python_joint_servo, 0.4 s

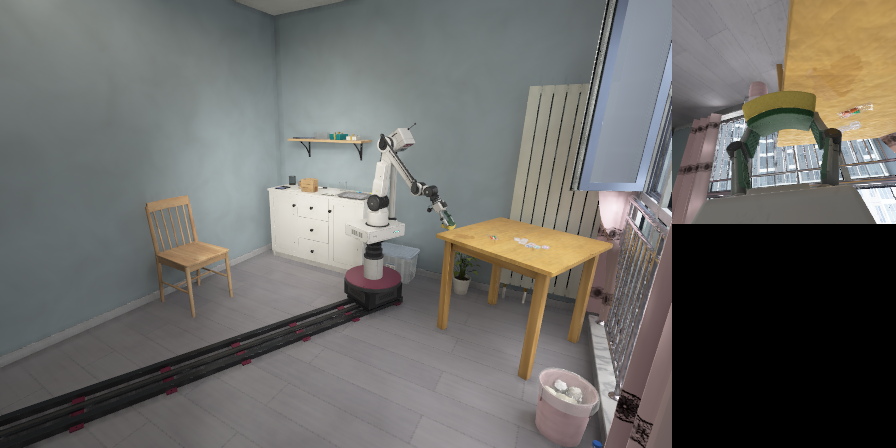R joints -10 8 135 2 53 -2, 625 107 856, 60 12 -79, -20 98 0, 71. Torso joints 127. Base. Camera 2000 -1752 1507, -79 54 -29, 57 82 0
arm.servo_j([-0.169, 0.135, 2.354, 0.027, 0.917, -0.039])
arm.gripper.move(0.071)
torso.move(0.127)
base.move(0.000, 0.000, 0.000)

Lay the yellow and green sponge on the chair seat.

arm.servo_j([-0.138, 0.112, 2.318, -0.002, 0.940, -0.002])
arm.gripper.move(0.070)
